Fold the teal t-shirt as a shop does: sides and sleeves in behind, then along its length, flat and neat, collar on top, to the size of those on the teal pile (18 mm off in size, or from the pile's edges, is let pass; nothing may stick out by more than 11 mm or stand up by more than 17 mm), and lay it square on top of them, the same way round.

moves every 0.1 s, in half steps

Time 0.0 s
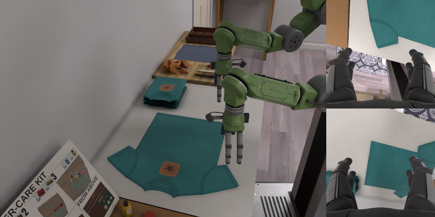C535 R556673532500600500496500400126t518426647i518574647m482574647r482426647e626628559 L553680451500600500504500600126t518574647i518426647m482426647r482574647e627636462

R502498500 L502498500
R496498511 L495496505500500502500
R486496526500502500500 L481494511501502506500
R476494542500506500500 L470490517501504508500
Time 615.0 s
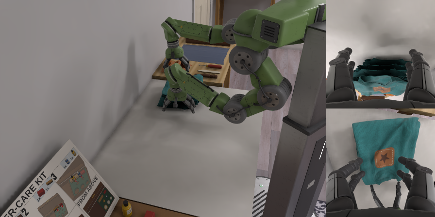C535 R510691611511599498598488483081t518451647i518548647m482549647r482452646e575628586 L510716564506594533401500517126t518574647i518426647m482426647r482574647e569678504

R506498501501500504500
R511504506501500506500
R522512513501500506500
R527516520501500508500
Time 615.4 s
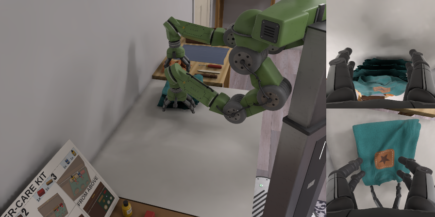C535 R511692613508600498598492483081t518451647i518548647m482549647r482452646e579634587 L510716564506594533401500517126t518574647i518426647m482426647r482574647e569678504

R532522525502500510500
R533522529502500510500
R532518527503500508500
R532512523503500508500
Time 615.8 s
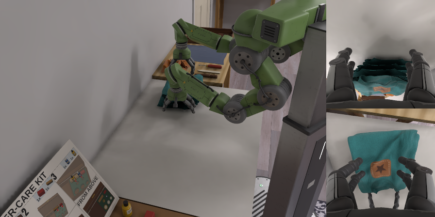C535 R517697619501600500599499483081t518451647i518548647m482549647r482452646e587646588 L510716564506594533401500517126t518574647i518426647m482426647r482574647e569678504

R532508521501500508500
R531504520502500510500
R531502520502500510500
R529502518501500508500
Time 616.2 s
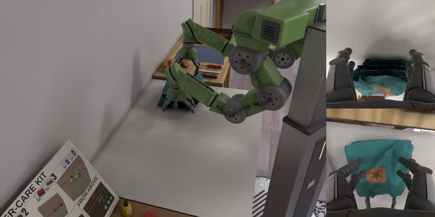C535 R523698624493600501598507483081t518451647i518548647m482549647r482452646e594655589 L510716564506594533401500517126t518574647i518426647m482426647r482574647e569678504

R522502515501500508500
R518504509501500508500
R511506504501500506500
R507508503501500504500
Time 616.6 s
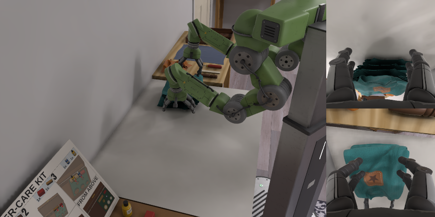C535 R527699626488599502598512483081t518451647i518548647m482549647r482452646e599659589 L510716564506594533401500517126t518574647i518426647m482426647r482574647e569678504

R506510501501500504500
R506512501
R504514501500500502500
R502514502500500502500
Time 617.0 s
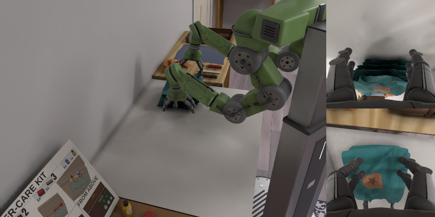C535 R527702627486599502597514483081t518451647i518548647m482549647r482452646e601662589 L510716564506594533401500517126t518574647i518426647m482426647r482574647e569678504

R504514501501500504500
R504514499
R504514499
R502512500500500502500
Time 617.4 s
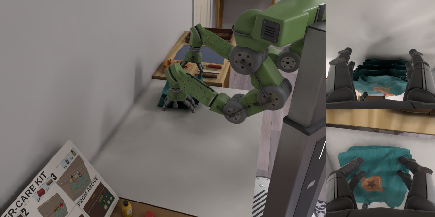C535 R527706627484599503597516483081t518451647i518548647m482549647r482452646e602664588 L510716564506594533401500517126t518574647i518426647m482426647r482574647e569678504

R502512500
R502510500
hold
R504506499i500499500
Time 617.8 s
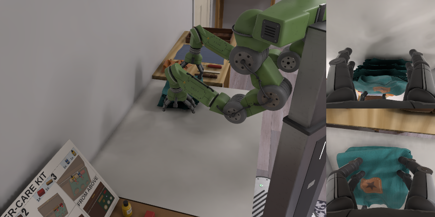C535 R527707627484599503597516483081t518451647i518549646m482549647r482452646e602665588 L510716564506594533401500517126t518574647i518426647m482426647r482574647e569678504

R504506499500500502500
R502506500m500499500
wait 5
Ri500500501
hold
hold
hold
hold
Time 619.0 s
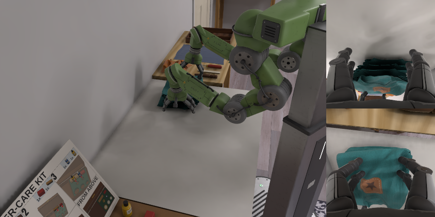C535 R527707627484599503597516483081t518452647i518548647m482548646r482452646e602665588 L510716564506594533401500517126t518574647i518426647m482426647r482574647e569678504

R502500500
R502496500m500499501
R502492500
R504488499
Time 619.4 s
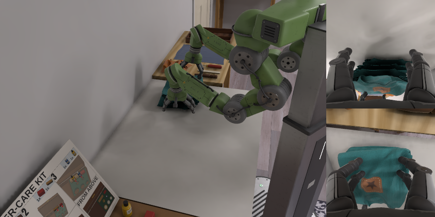C535 R527706627484599503597517483081t518452647i518548647m482548647r482452646e602665588 L510716564506594533401500517126t518574647i518426647m482426647r482574647e569678504

R504484499
R502482500
R502482498m500500499
R502482498t500497500i500503499m500503499r500497500
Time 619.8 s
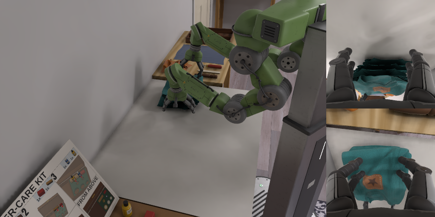C535 R527702627483599503597517483081t518451647i518548647m482547647r482452646e602664588 L510716564506594533401500517126t518574647i518426647m482426647r482574647e569678504

R502484500
R502486500i500503500m500503500
R502488500500500498500t500497500i500504500m500505500r500496500
R502490498499500496500t500499500i500501500m500502500r500498500
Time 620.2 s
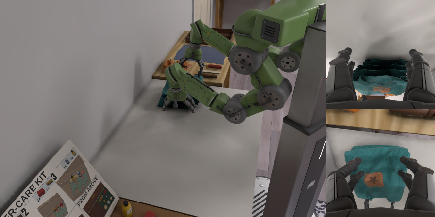C535 R527700627484599503597516483088t518448647i518552647m482552647r482448647e601662589 L510716564506594533401500517126t518574647i518426647m482426647r482574647e569678504

R497492490499500494500t500495500i500505500m500506500r500494500
R492494485499500494500t500499500i500501500m500502500r500499500
R487494482499500492500t500494500i500507500m500507500r500494500
R485496480499500492500t500499500i500501500m500501500r500499500
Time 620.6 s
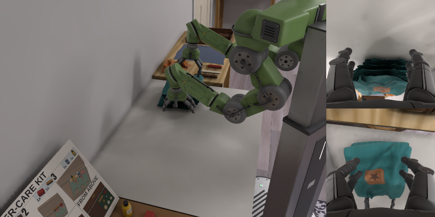C535 R525699624490599502598511483096t518444647i518556647m482557647r482444647e598658588 L510716564506594533401500517126t518574647i518426647m482426647r482574647e569678504

R483494478499500492500t500493500i500506500m500506500r500494500
R482496476499500492500t500499500i500501500m500501500r500499500
R484498476499500494500t500494500i500506500m500506500r500493500
R487500478499500494500t500499500i500501500m500501500r500498500
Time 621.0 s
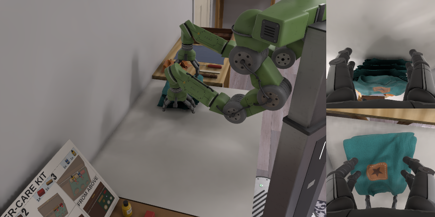C535 R521699619495600501598505483105t518439647i518560647m482561647r482439647e592654587 L510716564506594533401500517126t518574647i518426647m482426647r482574647e569678504

R487500480499500494500t500494500i500507500m500506500r500493500
R487504478499500494500t500499500i500502500m500501500r500499500
R488506477499500496500t500494500i500507500m500507500r500494500
R491506481497500496500t500499500i500501500m500502500r500499500
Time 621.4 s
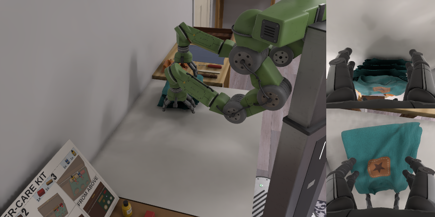C535 R517700614500600500599500483115t518434647i518566647m482566647r482434647e588651585 L510716564506594533401500517126t518574647i518426647m482426647r482574647e569678504

R494508485497500496500t500493500i500506500m500507500r500494500
R497508490499500496500t500492500i500507500m500508500r500492500
R499508496m500507500
R502510498500500498500
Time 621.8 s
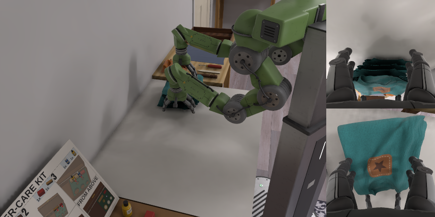C535 R516702613503600499598497483126t518426647i518574647m482574647r482426647e586649585 L510716564506594533401500517126t518574647i518426647m482426647r482574647e569678504

R501510496500500498500i500501500
R501512496
R502510498500500498500
R502510498
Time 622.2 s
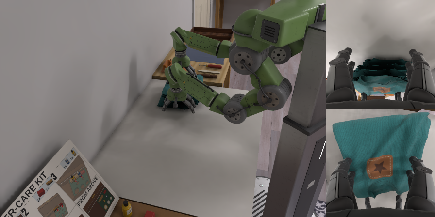C535 R516705612505600499598495483126t518426647i518574647m482574647r482426647e585649585 L510716564506594533401500517126t518574647i518426647m482426647r482574647e569678504

R502512498
R504514499
R504510499500500498500
R504510499
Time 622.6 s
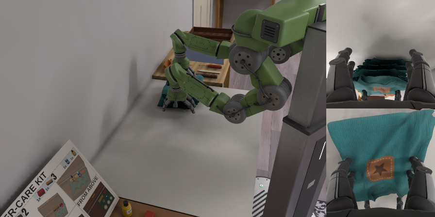C535 R516707612506600499598494483126t518425647i518574647m482574647r482425647e585650585 L510716564506594533401500517126t518574647i518426647m482426647r482574647e569678504

R502510498r500501500
R504508499t500501500
R504506499
hold
Rr500502501
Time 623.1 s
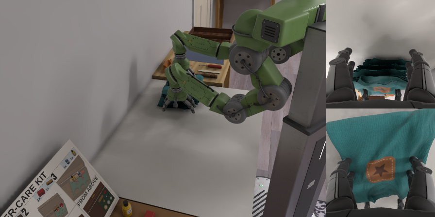C535 R516709612505600499598495483126t518426646i518574647m482574647r482425646e585650585 L510716564506594533401500517126t518574647i518426647m482426647r482574647e569678504

Rr500502501
hold
Rt500501501r500503501
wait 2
R506500499t500501500
R506494499
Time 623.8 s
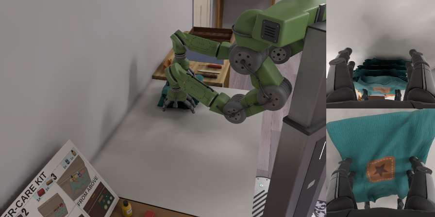C535 R516708612505600499598495483126t518426647i518574647m482574647r482426646e585651585 L510716564506594533401500517126t518574647i518426647m482426647r482574647e569678504

R504490499t500501500
R504486499
R504480499
R504478499
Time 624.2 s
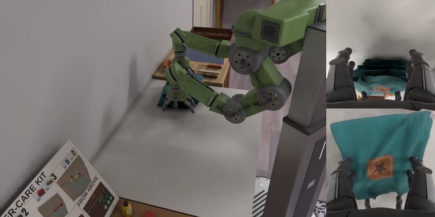C535 R516705612506600499598494483126t518427647i518574647m482574647r482428647e584649585 L510716564506594533401500517126t518574647i518426647m482426647r482574647e569678504

R502476500t500499500r500499500
R502474502t500501500i500499500m500499500r500501500
R505472503r500499500
R507470507501498504500t500502500i500498500m500498500r500501500
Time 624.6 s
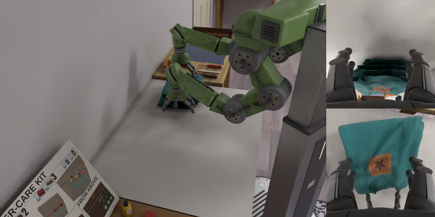C535 R516700613505600499598495483126t518428647i518573647m482573647r482427647e584646585 L510716564506594533401500517126t518574647i518426647m482426647r482574647e569678504

R512468514501500506500t500504501i500493502m500493502r500507502
R515466522501500508500t500502500i500498500m500499500r500501500
R518466526501500508500t500504501i500494502m500494502r500505502
R518470528501500508500t500510502i500485503m500485503r500514503
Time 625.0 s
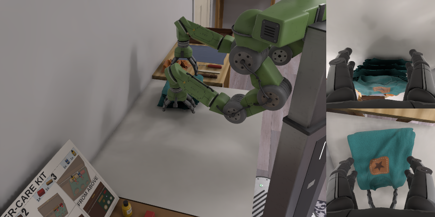C535 R518693618499600500599501483120t518431648i518568648m482568648r482431648e588646587 L510716564506594533401500517126t518574647i518426647m482426647r482574647e569678504

R516478528501500506500t500499500i500500499m500500499r500499500
R516486526501500506500t500506501i500490502m500490502r500510502
R516490524501500506500t500496498i500507497m500507497r500493497
R515492522501500506500t500502500i500497500m500497500r500502500
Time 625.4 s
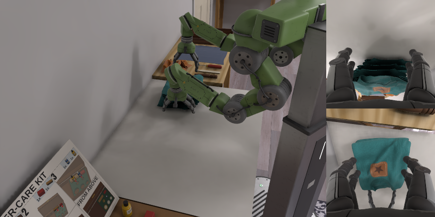C535 R521690624494600501598506483111t518435648i518562649m482563649r482437649e591647589 L510716564506594533401500517126t518574647i518426647m482426647r482574647e569678504

R513494520t500512501i500483501m500483501r500515501
R513496518501500504500t500500499i500502498m500502498r500498498
R511498517t500503499i500500499m500500499r500500499
R508498513500500502500t500493498i500512497m500512497r500490497
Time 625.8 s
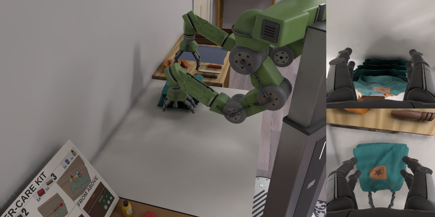C535 R523689628492600501598508483104t518439648i518559648m482560648r482439649e593648591 L510716564506594533401500517126t518574647i518426647m482426647r482574647e569678504

Rt500496499
R504498501r500496498
hold
hold
R505500503500500502500t500506500i500497500m500498500r500502500 Lt500497500i500503500m500503500r500497500
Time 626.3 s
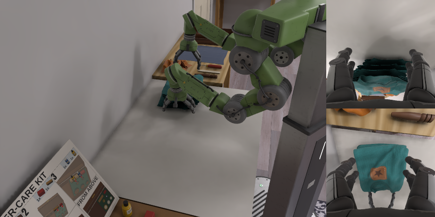C535 R523689628492600501598508483114t518435647i518565647m482565647r482435647e593648592 L510716564506594533401500517126t518574647i518426647m482426647r482574647e569678504

R505500507t500512500i500492500m500492500r500508500 L502498500502500502500t500491500i500509500m500508500r500491500
R506500511t500513500i500488500m500488500r500512500 L504500499t500488500i500511500m500511500r500489500
R506502513502500502500i500488500m500488500r500512500 Lt500490499i500511499m500510499r500490499
R506504513t500504500i500488500m500488500r500512500 L502500500502500502500t500492499i500511499m500510499r500490499
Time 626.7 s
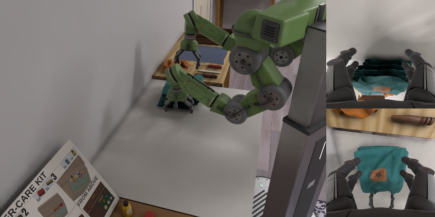C535 R524690631491600502598509483090t518447647i518554647m482554647r482445647e594649593 L510716564505594534401499517109t518562647i518437647m482437647r482563647e570679503

R506504513501500504500t500503500i500488500m500488500r500512500 L502500500t500494499i500511499m500510499r500490499
R507502517t500504500i500488500m500488500r500512500 L504500499502500502500t500495500i500512500m500511500r500489500
R507504519500500502500t500506500i500488500m500488500r500512500 Lt500494500i500513500m500512500r500488500
R507502519501500504500t500508500i500488500m500488500r500512500 L504500499502500502500t500493500i500513500m500512500r500488500
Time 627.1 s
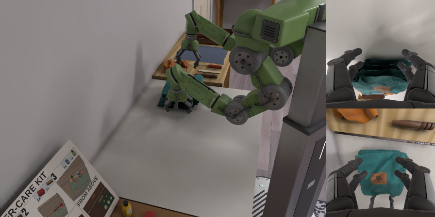C535 R524691634489599502598511483072t518452647i518540647m482541647r482459647e595650594 L510717564504593535401498517088t518555646i518451646m482450647r482550647e571679503

R507506519501500504500t500509500i500488500m500488500r500512500 L504502501503498504500t500492500i500513500m500512500r500488500
R509506519501500504500t500509500i500488500m500488500r500512500 L504502501503498504500t500492500i500513500m500512500r500488500
R509506521501500504500t500511500i500488500m500488500r500512500 L504500499502500502500t500491500i500512500m500512500r500488500
R507508521501500504500t500512500i500488500m500488500r500512500 L504500499502500502500t500491500i500512500m500512500r500488500
